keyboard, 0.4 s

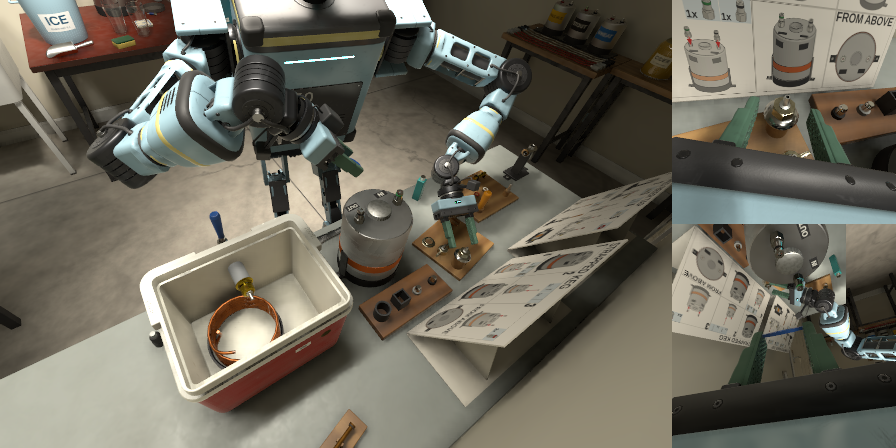R 48 379 474, 66 71 23, -33 0 94, 42. L 386 692 543, 21 48 -85, -97 1 -23, 55. Base. Camera 1542, 4 76 65, 100 -6 0

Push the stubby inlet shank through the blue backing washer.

R> x10 L> d2 f7 s13 x11
